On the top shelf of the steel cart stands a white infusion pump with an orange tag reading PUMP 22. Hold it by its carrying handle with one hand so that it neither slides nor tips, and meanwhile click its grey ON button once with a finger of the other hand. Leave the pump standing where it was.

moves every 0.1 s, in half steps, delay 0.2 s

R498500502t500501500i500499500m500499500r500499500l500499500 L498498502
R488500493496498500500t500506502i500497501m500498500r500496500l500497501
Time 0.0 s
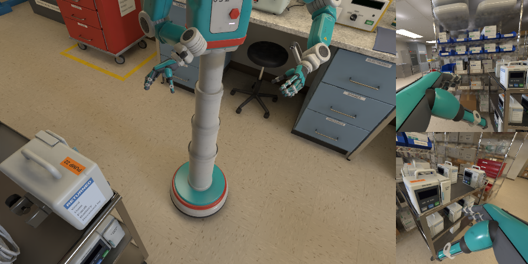C550 R479611383489572432401500515063t510492581i514569582m503570583r492570580l481569568e470592445 L563604384416551480500536593064t510508581i514431582m503430583r492430580l481431568e604571452

R473500482492494499500t501526503i500486503m500491501
R456502467486488499500t500512502i500493501m500497500l500499501
R441502452480482499500t501527499i499486502m500493501 L496500502
R431500445474478496500t500500499i500501500m500499500
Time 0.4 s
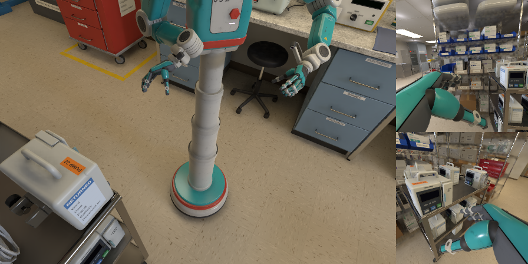C550 R475611379492569428401501511043t510508584i514560585m503564583r492566580l481566569e465590444 L563604384416551480500536593064t510508581i514431582m503430583r492430580l481431568e604571452

R428496443472476496500t500485498i500507498m500502499
R431494445470474498500
R439492452470474498500
R448488461472474498500m500501500
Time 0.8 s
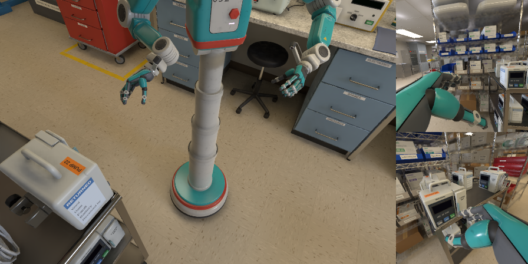C550 R461610367507553416400503494052t510502583i514562584m503565583r492566580l482566569e451583441 L563604383416551480500536593064t510508581i514431582m503430583r492430580l481431568e604571452

R454484469472474498500
R463480478472474498500
R475476488474474496500
R481476491480478497500i500503499
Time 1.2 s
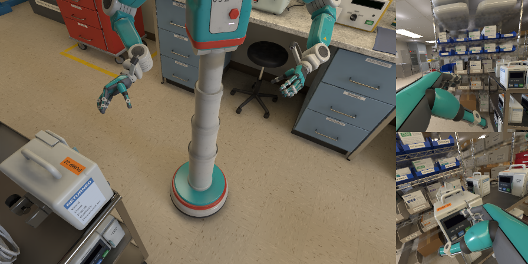C550 R452607359524535410403501475059t510496582i514563584m503566583r492566580l482566569e444576441 L563604383416551480500536593064t510508581i514431582m503430583r492430580l481431568e604571452

R481480491488484497500
R484486493
R492494497498496500500
hold
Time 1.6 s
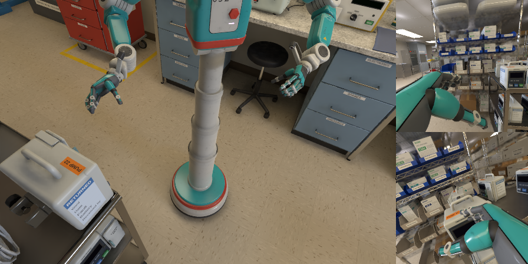C550 R448603357535526410407500463059t510496582i514563584m503566583r492566580l482566569e443574442 L563604383416551480500536593064t510508581i514431582m503430583r492430580l481431568e604571452

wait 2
R500498502
hold
R500504502 L500504502
R500512502e500512500 L500512502e502510498
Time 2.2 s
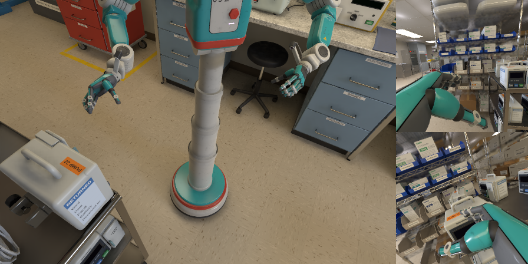C550 R448602357536526410407500463059t510496582i514563584m503566583r492566580l482566569e443574441 L563604383416551480500536593064t510508581i514431582m503430583r492430580l481431568e604571452

R500520502e500522500 L500520502e504518496
R500528504e500530502 L500528504e506526496
R500536504e502538502 L500536504e504532498
R500544502e504546500 L500544502e502540496
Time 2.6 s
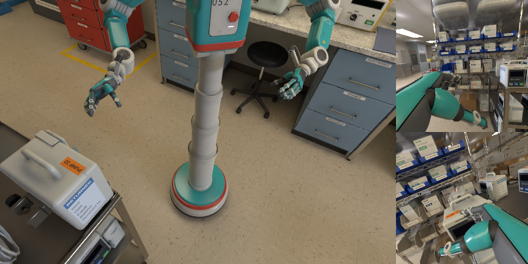C550 R448607357536526410407500463059t510496582i514563584m503566583r492566580l482566569e443578442 L563608383416551480500536593064t510508581i514431582m503430583r492430580l481431568e604575452

R500550502e506550500 L500550502e500546496
R500554502e508554501 L500554502e498548496
R500548502e504548500 L498548502e500544498
R500542502e502544500 L500542502e502540498
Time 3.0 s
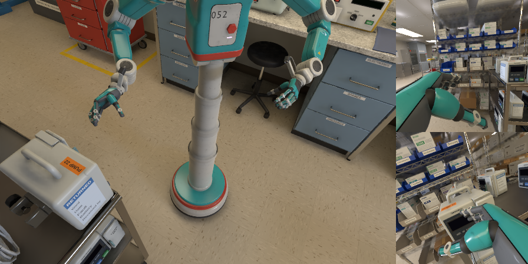C550 R448617357536526410407500463059t510496582i514563584m503566583r492566580l482566569e444588442 L563619383416551480500536593064t510508581i514431582m503430583r492430580l481431568e604584451

R500540504e500542500 L500540502e502540498
R498542504e502544500 L500542504e502542498
R498544502e502544500 L500544504e502542498
R500542502e502544500 L500542502e502540498
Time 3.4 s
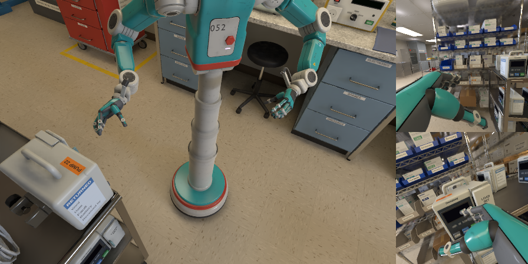C550 R448626357536526410407500463059t510496582i514563584m503566583r492566580l482566569e445597442 L563628383416551480500536593064t510508581i514431582m503430583r492430580l481431568e605592450

R500542502e502544500 L500542502e502542498
R500544502e502546500 L500544502e500544498
R500544502e502544500 L500544502e502542498
R500542502e500542500 L500540502e502540498
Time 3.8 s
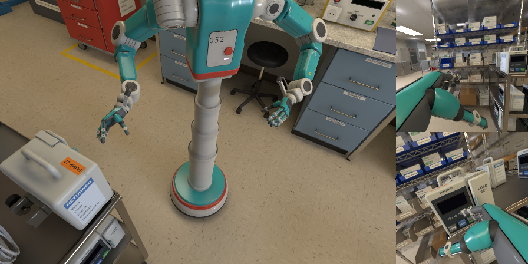C550 R448635357536526410407500463059t510496582i514563584m503566583r492566580l482566569e445607442 L563637383416551480500536593064t510508581i514431582m503430583r492430580l481431568e605601450

R500542502e502542500 L500542502e502542498
R500542502e502542500 L500542502e502542498
R500540502e500542500 L500542502e502540498
R500542502e502542500 L500542502e502542498
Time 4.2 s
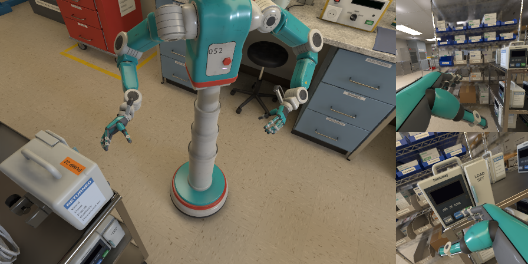C550 R448645357536526410407500463059t510496582i514563584m503566583r492566580l482566569e446616442 L563646383416551480500536593064t510508581i514431582m503430583r492430580l481431568e605610450

R500542504e502542500 L498542502e502542498
R500542502e502542500 L498542502e502542498
R498540502e500542500 L500540502e502540498
R498544502e502544500 L500544502e502542498
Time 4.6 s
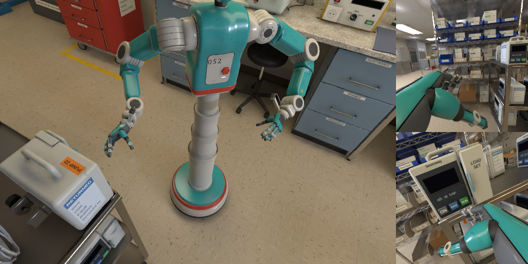C550 R448655357536526410407500463059t510496582i514563584m503566583r492566580l482566569e446624442 L563656383416551480500536593064t510508581i514431582m503430583r492430580l481431568e606618449

R500544502e502544500 L500544502e502542498
R502542502e502542500 L500542502e502542498
R500540502e502542500 L500540502e502540498
R500542502e502542500 L500540502e502540498
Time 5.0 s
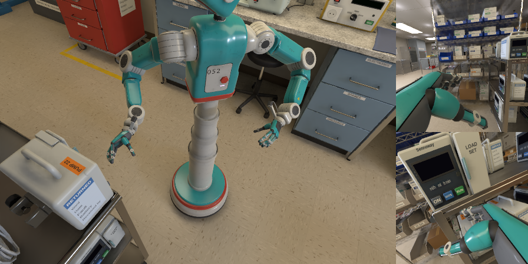C550 R448662357536526410407500463059t510496582i514563584m503566583r492566580l482566569e446633442 L563664383416551480500536593064t510508581i514431582m503430583r492430580l481431568e606627449

R500542502e502542498 L500542502e502540498
R500540502e502542500 L500542502e502540498
R500540502e502542500 L500540502e502540498
R500538502e500540500 L500536502e504536498
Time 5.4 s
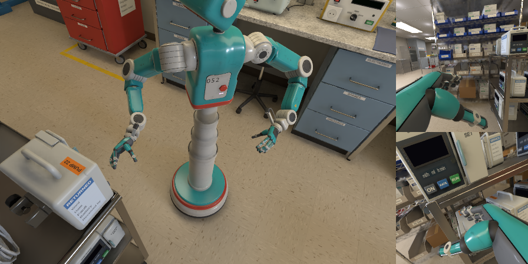C550 R448671357536526410407500463059t510496582i514563584m503566583r492566580l482566569e447642442 L563673383416551480500536593064t510508581i514431582m503430583r492430580l481431568e607635449

R498532502e496534500 L500530502e506532498
R498522502e496526500 L498522502e506524498
R500514502e500516500 L500514502
hold
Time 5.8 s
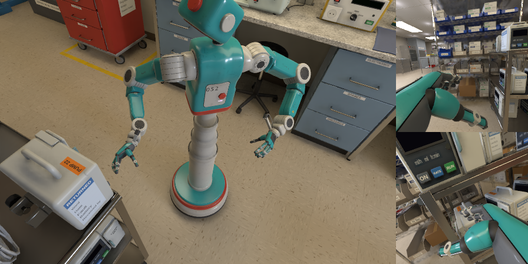C550 R448678357536526410407500463059t510496582i514563584m503566583r492566580l482566569e446649442 L563680383416551480500536593064t510508581i514431582m503430583r492430580l481431568e608642448

hold
hold
hold
R495502488
R492502471500502500500
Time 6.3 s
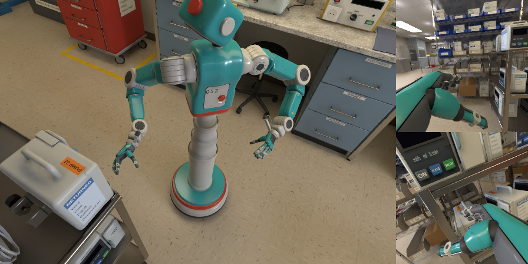C550 R448679357536526410407500463059t510496582i514563584m503566583r492566580l482566569e447650442 L563680383416551480500536593064t510508581i514431582m503430583r492430580l481431568e608643448

R487504453
R486506439
R487510425
R489512419
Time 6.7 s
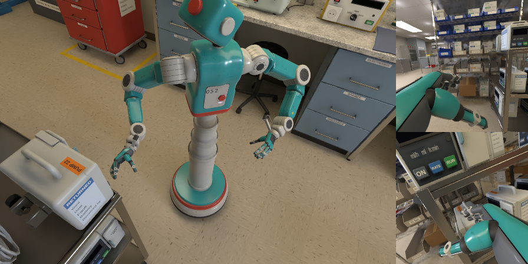C550 R446679349535526410407500463059t510496582i514563584m503566583r492566580l482566569e444652434 L563680383416551480500536593064t510508581i514431582m503430583r492430580l481431568e608643448

R498514416
R505514418
R513514429
R516512441
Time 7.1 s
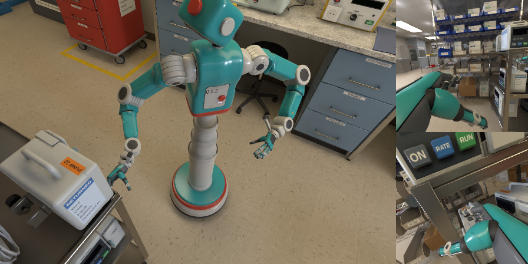C550 R445682332535526410407500463059t510496582i514563584m503566583r492566580l482566569e445656417 L563680383416551480500536593064t510508581i514431582m503430583r492430580l481431568e608643448

R515510455 L500500504
R512508469
R507506484
hold
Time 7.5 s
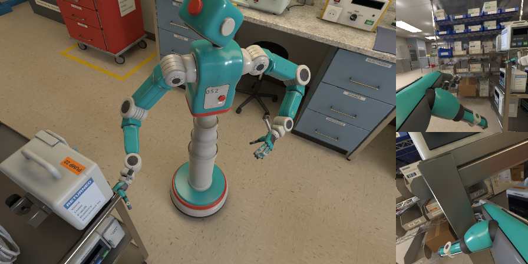C550 R447685320535526410407500464059t510496582i514563584m503566583r492566580l482566569e450660407 L563680383416551480500536593064t510508581i514431582m503430583r492430580l481431568e608643448

hold
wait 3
R500498504
hold
R500498504
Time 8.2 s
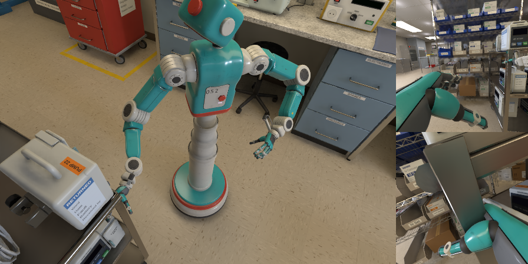C550 R448686319535526410407500463059t510496582i514563584m503566583r492566580l482566569e450660406 L563680384416551480500536593064t510508581i514431582m503430583r492430580l481431568e608643448

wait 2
Rt500505500i500500499m500495500r500495500l500496502
Ri500500499
Ri500500499m500495500r500495500l500496502
Rt500504500i500501499m500495500r500495500l500496502
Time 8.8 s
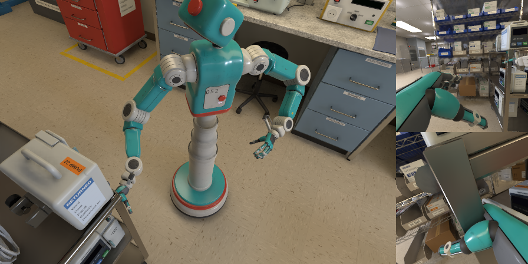C550 R448685319535526410407500463053t510499582i513561584m503563583r492563580l482563570e450660407 L563680383416551480500536593064t510508581i514431582m503430583r492430580l481431568e608643448

Rt500504500i500502498m500495500r500495500l500496501
Rt500504500m500495500r500495500l500495501
Rt500504500i501507498m500495500r500495500l500494500
Rt500504500m500495500r500495500l500495500
